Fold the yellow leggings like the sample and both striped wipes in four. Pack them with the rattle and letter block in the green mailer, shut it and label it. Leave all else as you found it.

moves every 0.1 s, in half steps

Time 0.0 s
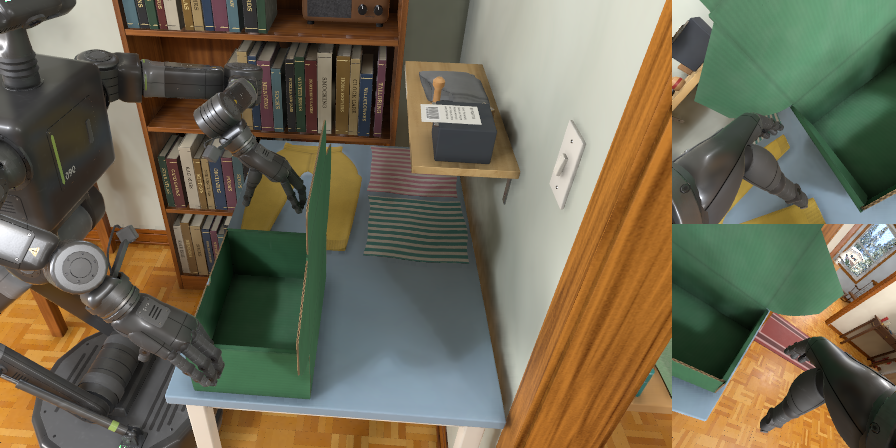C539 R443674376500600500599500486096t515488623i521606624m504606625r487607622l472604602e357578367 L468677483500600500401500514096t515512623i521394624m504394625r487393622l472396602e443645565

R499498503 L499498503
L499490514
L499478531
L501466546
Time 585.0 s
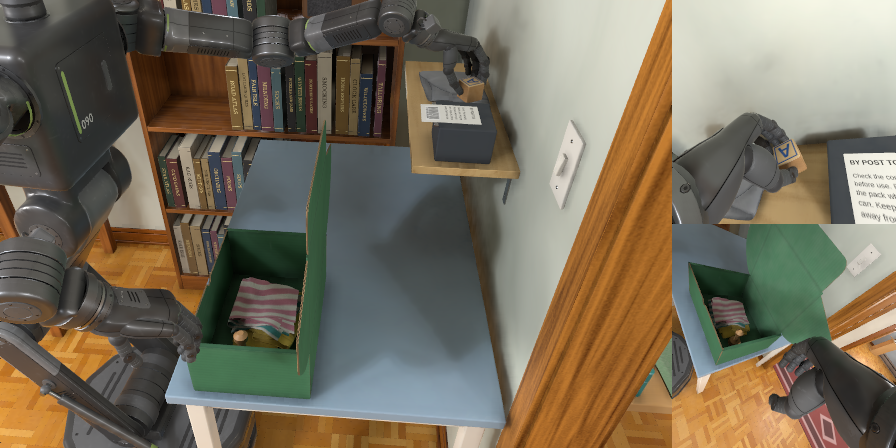C539 R442651364500600500585500552044t515517624i521576625m504576625r487577621l472579610e350579336 L571622520536592487412529464037t515478624i521426625m504426625r488430622l472429610e465613550

L454482517500500500500e481508543
L456484516e483504539
L453484515e482504540
L445490513501508502500
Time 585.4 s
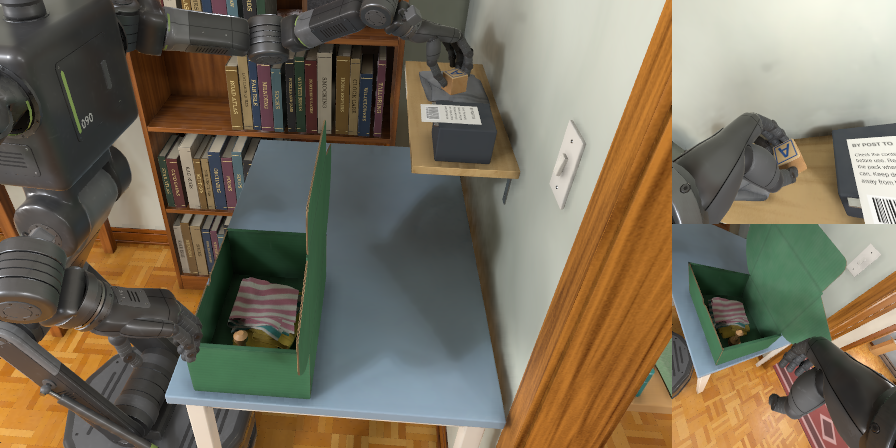C539 R442651364500600500585500552044t515517624i521576625m504576625r487577621l472579610e350579336 L563619523536592487412530464037t515478624i521426625m504426625r488430622l472429610e461614558

L435496512502514503500
L430498510502518503500
L429500508502518503500
L429502508502520503500
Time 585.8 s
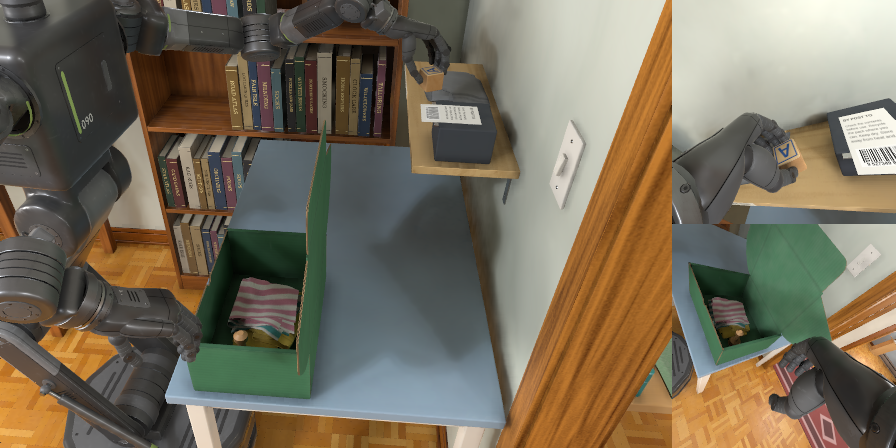C539 R442651364500600500585500552044t515517624i521576625m504576625r487577621l472579610e350579336 L550619524533593485408529473037t515478624i521426625m504426625r488430622l472429610e454617568

L429502508502520503500
L430500510502520503500
L430500510502518503500
L430500510502518503500e454490552
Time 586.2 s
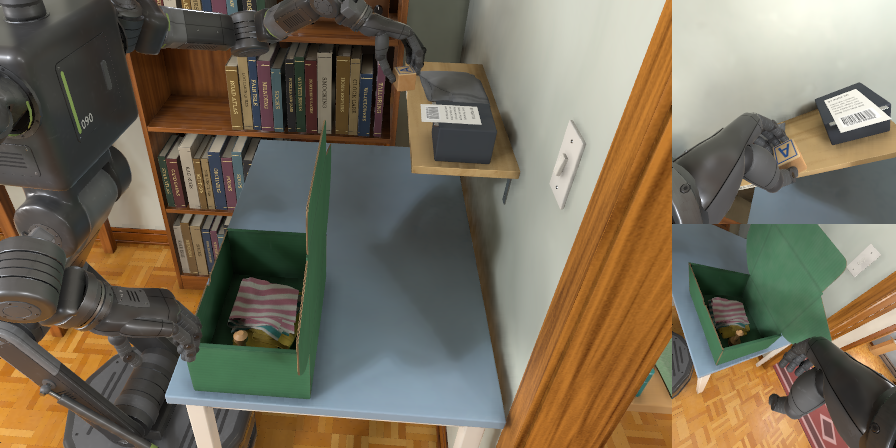C539 R442651364500600500585500552044t515517624i521576625m504576625r487577621l472579610e350579336 L536619526530594482405527486037t515478624i521426625m504426625r488430622l472429610e446618578

L431504507502520503500
L433512499502520503500
L434522489501522502500
L434526485501522502500
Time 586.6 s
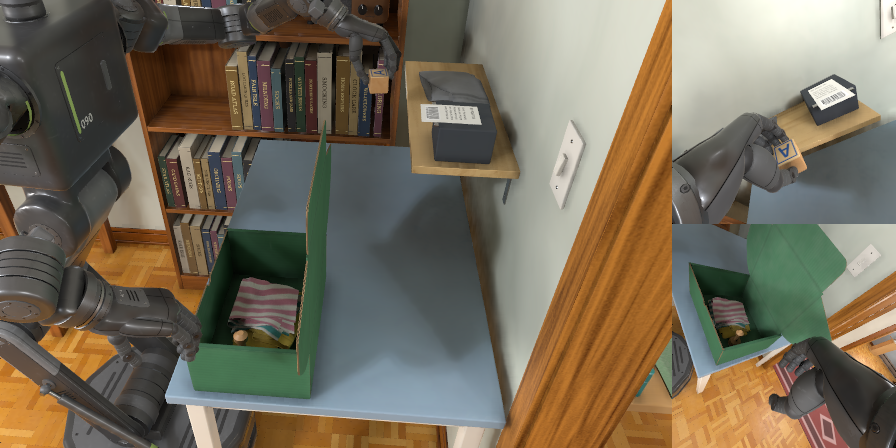C539 R442651364500600500585500552044t515517624i521576625m504576625r487577621l472579610e350579336 L523621526526595480404526497037t515478624i521426625m504426625r488430622l472429610e436617587

L436528484501522502500
L436528484501522502500
L435530482501524502500
L434528485501524502500
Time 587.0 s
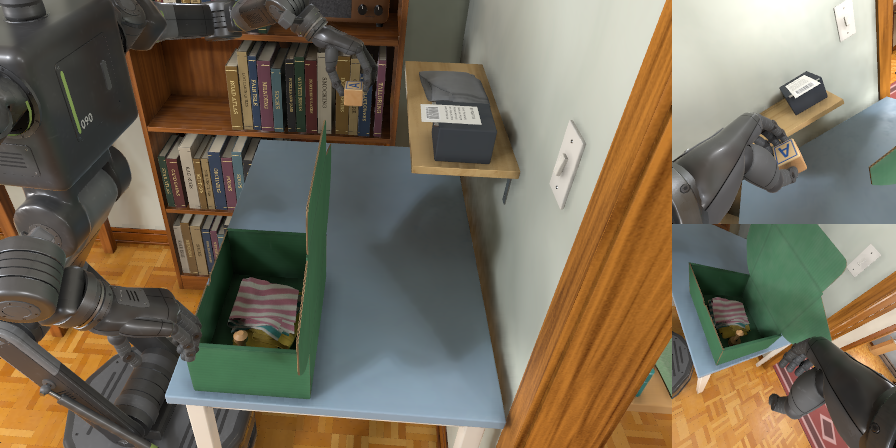C539 R442651364500600500585500552044t515517624i521576625m504576625r487577621l472579610e350579336 L510627522522595478404526512037t515478624i521426625m504426625r488430622l472429610e427615594

L436528484503522501500
L436528484503522501500t503486497i499509499m500502500
L436530484501522502500
L436528484501524502500
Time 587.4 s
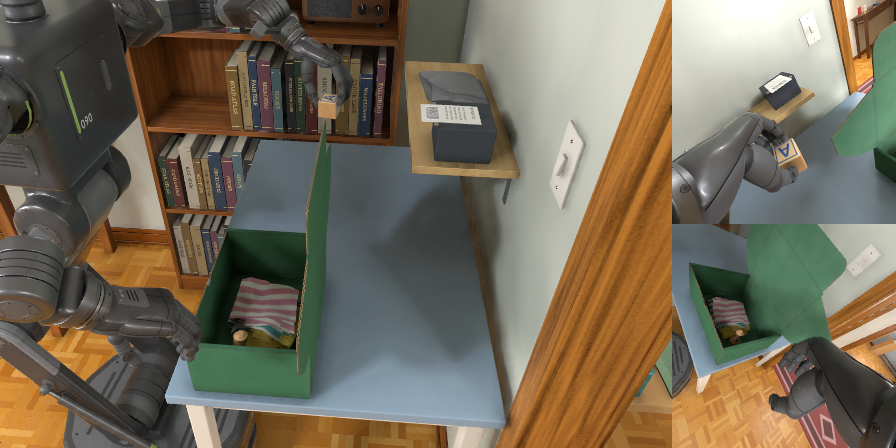C539 R442651364500600500585500552044t515517624i521576625m504576625r487577621l472579610e350579336 L495634519518595476408525529037t516477624i521425626m504426625r488430622l472429610e417610599

L438528480501522502500
L447530464500520500500
L459532445498516501500
L467534429497514502500
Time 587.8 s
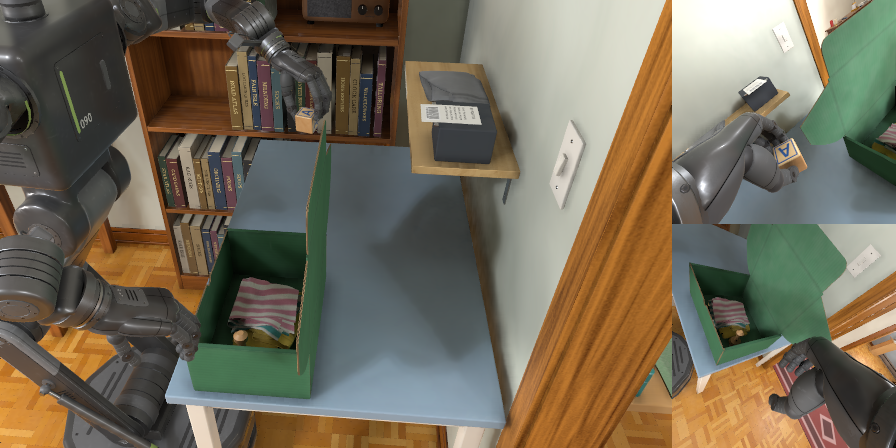C539 R441651364500600500585500552044t515517624i521576625m504576625r487577621l472579610e350579336 L484640512515595474413525542037t517477624i521425626m504426625r488430622l472429610e414608601

L470532427498514504500
L469532430499514503500
L467530431498514501500
L467532429498514501500t500487497i499510498e534558462
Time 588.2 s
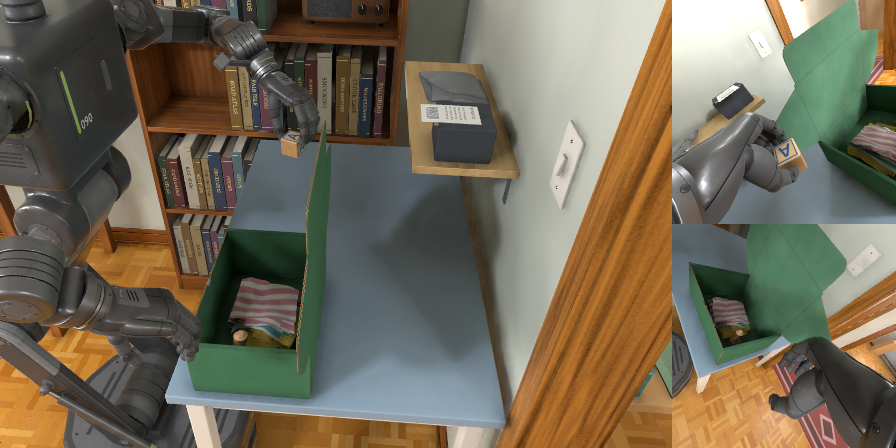C539 R442651364500600500585500552044t515517624i521576625m504576625r487577621l472579610e350579336 L479645499511595472416524549037t517477624i521425626m504426625r488430622l472429610e421621594

L467532431498514501500e532556459
L467530431498514501500e530556455
L468532428498512501500
L479528427497508499500
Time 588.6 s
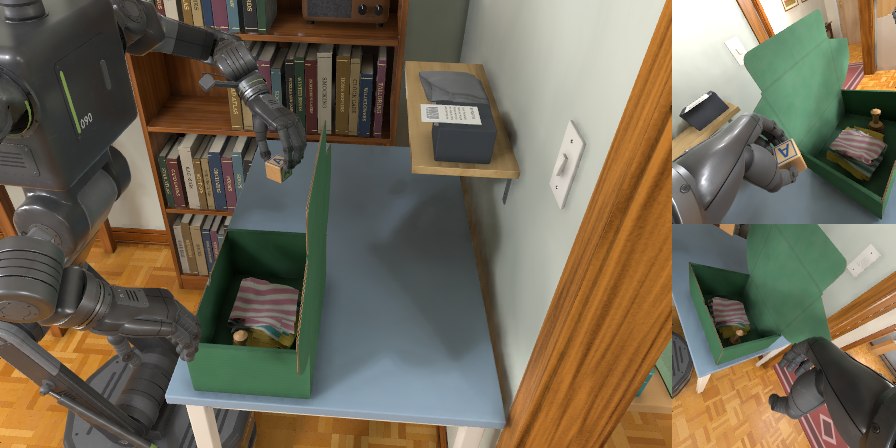C539 R442651364500600500585500552044t515517624i521576625m504576625r487577621l472579610e350579336 L472652485508595470421524556037t515477624i520425625m504426625r488430622l472429610e427633585

L491524424496506500500
L497522421
L499522422496502500500
L497522421
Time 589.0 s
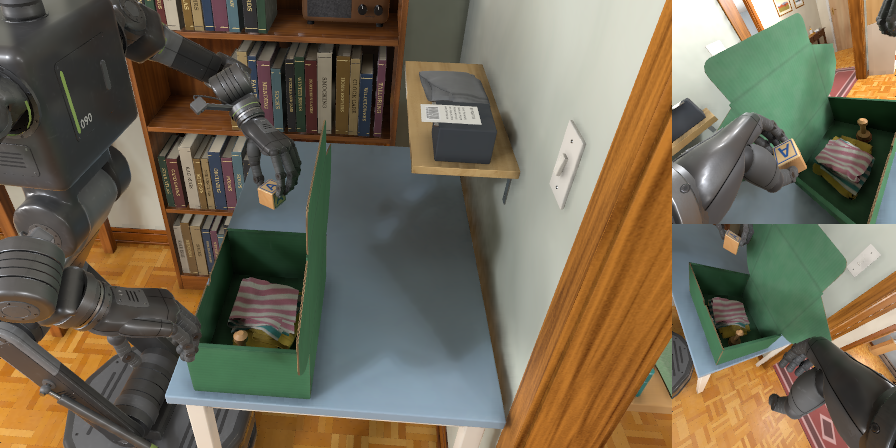C539 R442651364500600500585500552044t515517624i521576625m504576625r487577621l472579610e350579336 L469658467506594467423525558037t515477624i520425625m504426625r488430622l472429610e433645571

L498522423496502498500
L498522423496504498500
L498522423
L499522422496502500500
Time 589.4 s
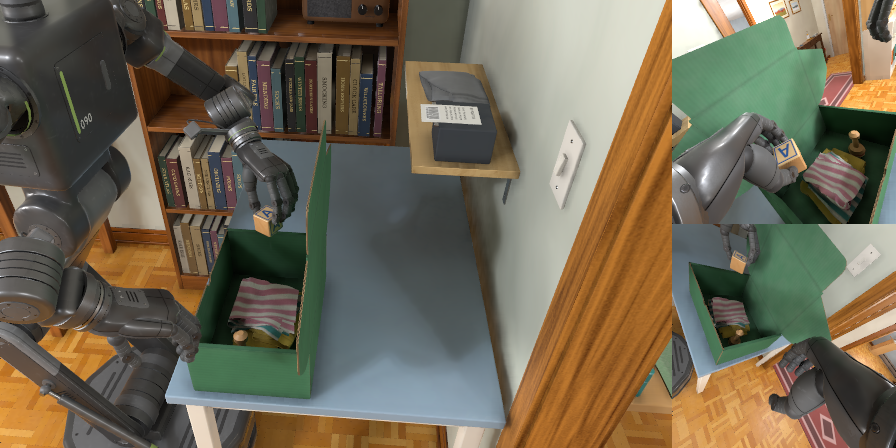C539 R442651364500600500585500552044t515517624i521576625m504576625r487577621l472579610e350579336 L469662451506594465424527559037t515477624i520425625m504426625r488430622l472429610e436653556

L498520420496502500500e509524428
L498522423496502500500e507520432
L499522425495502499500
L502526435
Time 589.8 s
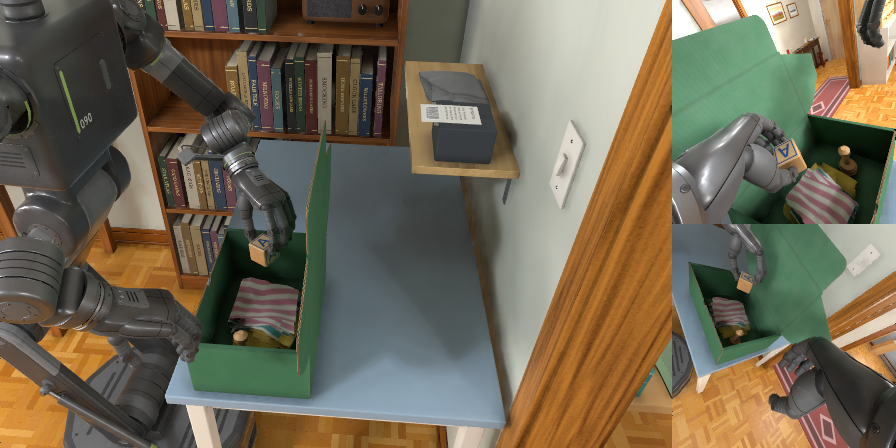C539 R442651364500600500585500552044t515517624i521576625m504576625r487577621l472579610e350579336 L468667435506593463425529560037t515477624i520425625m504426625r488430622l472429610e438658542

L508530445
L509532451500500500500
L510534453
L510534453
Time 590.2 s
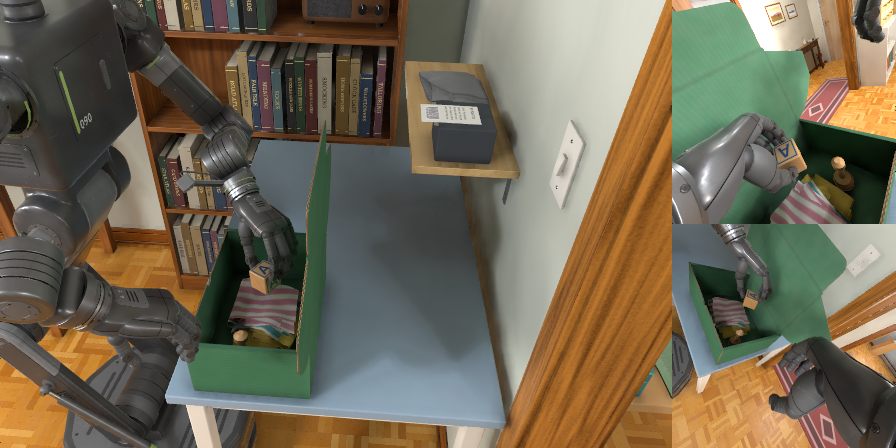C539 R442651364500600500585500552044t515517624i521576625m504576625r487577621l472579610e350579336 L470673424506592462425529560037t515477624i520425625m504426625r488430622l472429610e437660532

L512534452
L512534452
L511532450
L510534453e499500454
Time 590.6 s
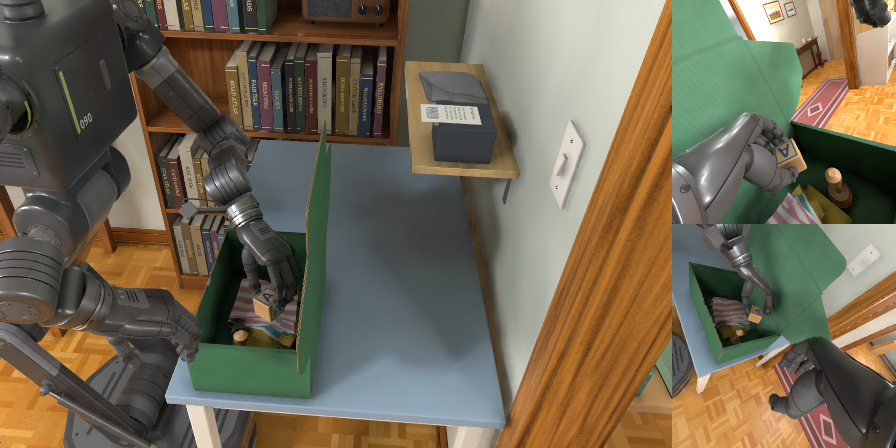C539 R442651364500600500585500552044t515517624i521576625m504576625r487577621l472579610e350579336 L472681414506592462425529560037t515477624i520425625m504426625r488430622l472429610e436661523

L509530456
L507520473
L503506489
hold
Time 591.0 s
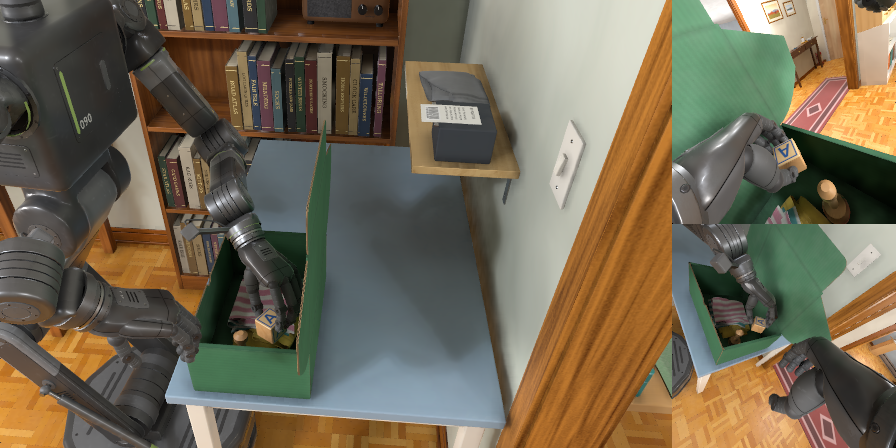C539 R442651363500600500585500552044t515517624i521576625m504576625r487577621l472579610e350579336 L473685408506592462425529560037t515477624i520425625m504426625r488430622l472429610e436661518

hold
hold
hold
L503498501
hold
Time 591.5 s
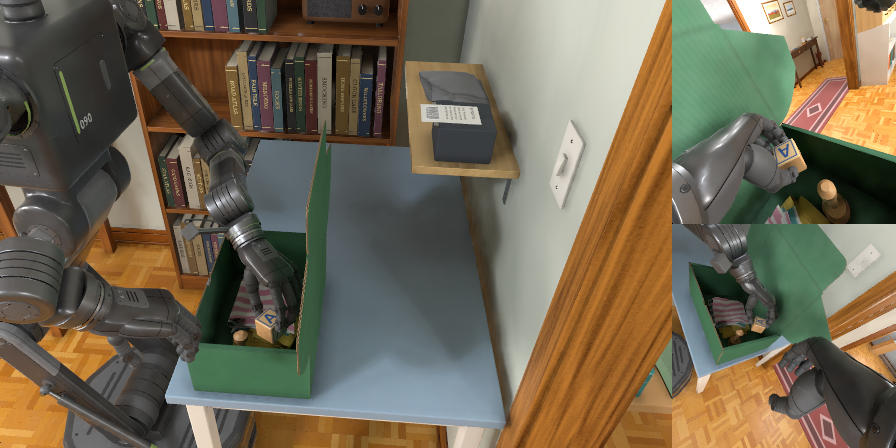C539 R442651364500600500585500552044t515517624i521576625m504576625r487577621l472579610e350579336 L473685408506592462425529560037t515477624i520425625m504426625r488430622l472429610e436661518

hold
hold
L502514499t500487497i500510498m501503499
L502528499
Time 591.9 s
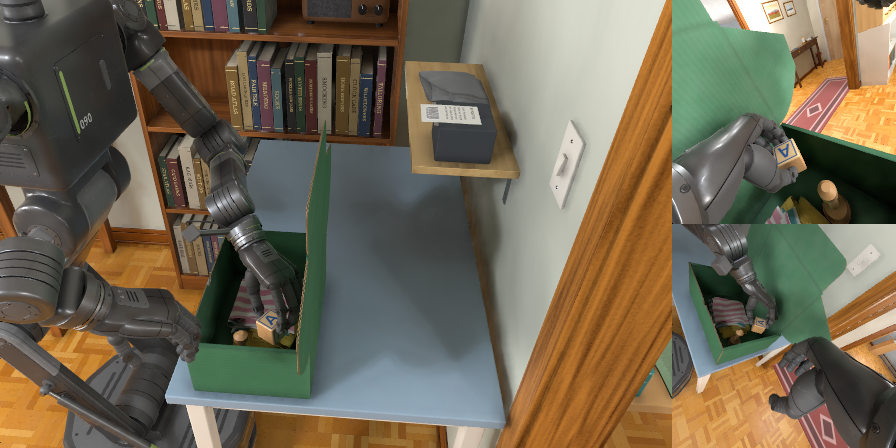C539 R442651364500600500585500552044t515517624i521576625m504576625r487577621l472579610e350579336 L474687408506592462425529560037t515477624i520426625m504426625r488430622l472429610e436661518

L502538499
L502538499
L501538497
L502538499
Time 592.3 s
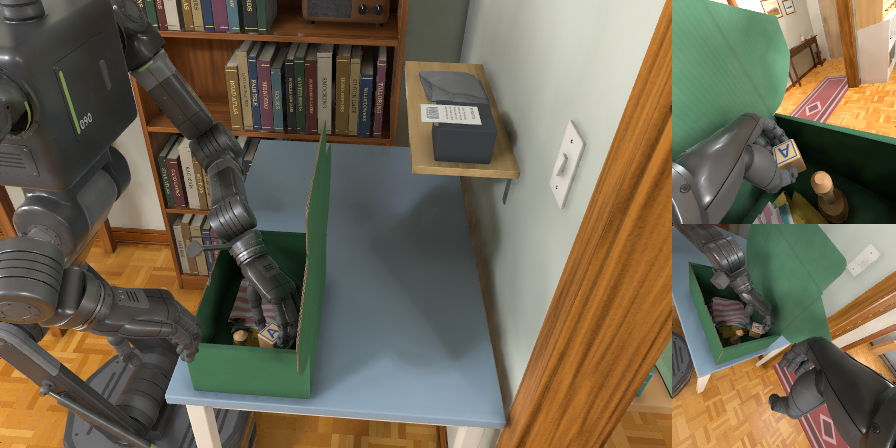C539 R442651364500600500585500552044t515517624i521576625m504576625r487577621l472579610e350579336 L474695407506592462425529560037t514477624i520426625m505426625r488430622l472429610e433663517

L502538499
L502538499
L502538499
L502536499
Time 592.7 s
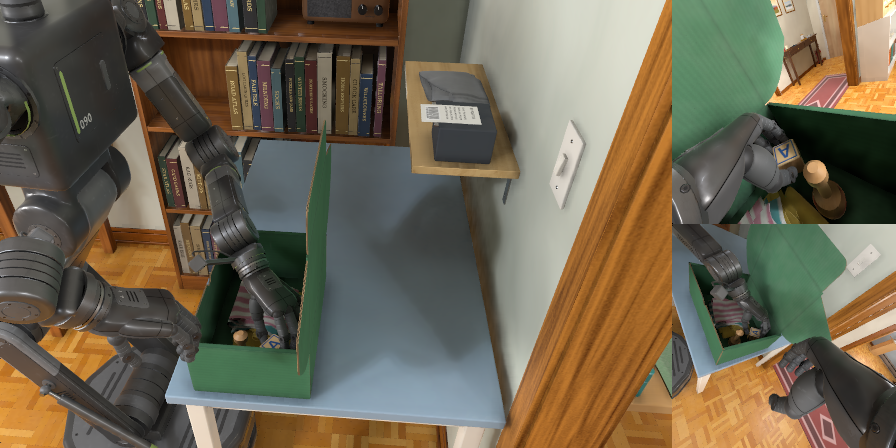C539 R442651364500600500585500552044t515517624i521576625m504576625r487577621l472579610e350579336 L474703406506592462425529560037t514477624i520426625m505426625r488430622l472429610e431664516

L500524500
Lt503487497i500509498
hold
hold
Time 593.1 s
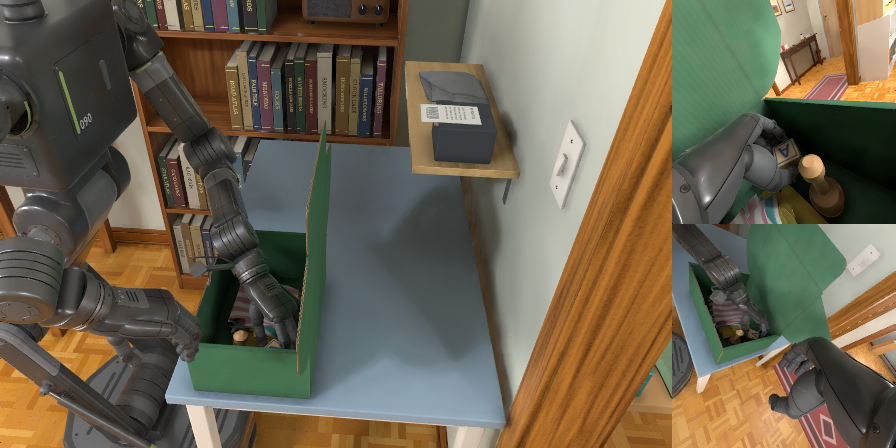C539 R442651364500600500585500552044t515517624i521576625m504576625r487577621l472579610e350579336 L474705406506592462425529560037t515477624i521426625m505426625r488430622l472429610e430665515

L502504503
L502510503
L502514503e503498498
L502514503
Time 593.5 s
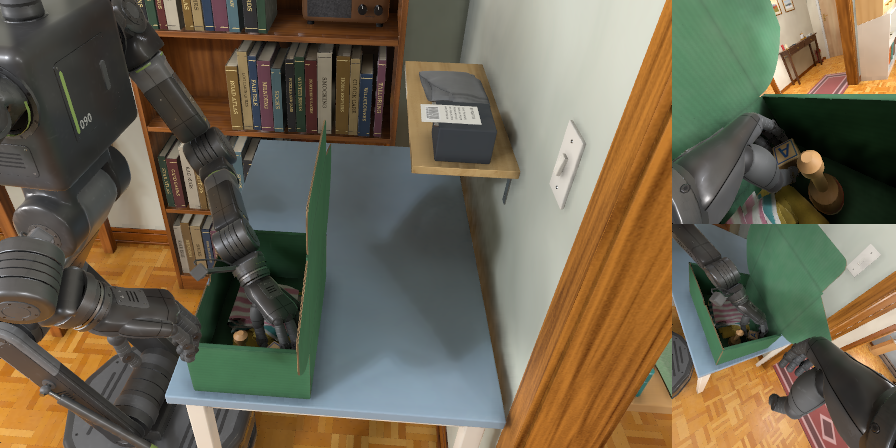C539 R442651364500600500585500552044t515517624i521576625m504576625r487577621l472579610e350579336 L474707406506592462425529560037t516477624i521426625m505426625r488430622l472429610e430665515

L502514503
L502514503
hold
hold
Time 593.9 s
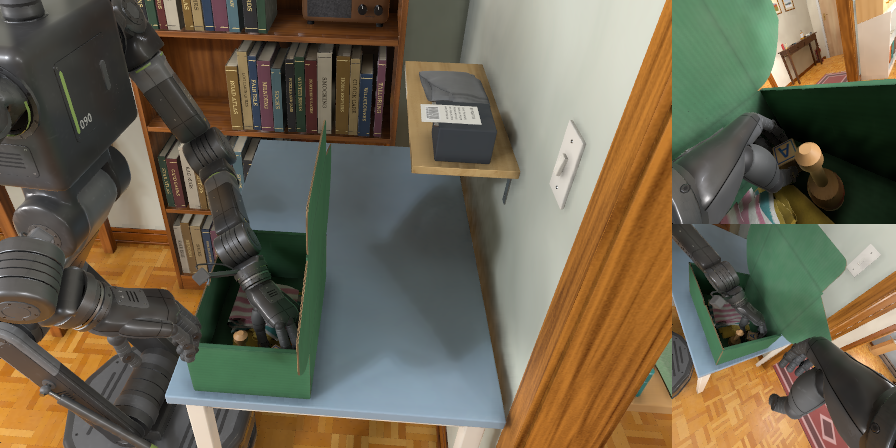C539 R442651364500600500585500552044t515517624i521576625m504576625r487577621l472579610e350579336 L475709407506592462425529560037t516477624i521426625m505426625r488430622l472429610e429665515

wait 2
L501502502
L501504502
L501504502
hold
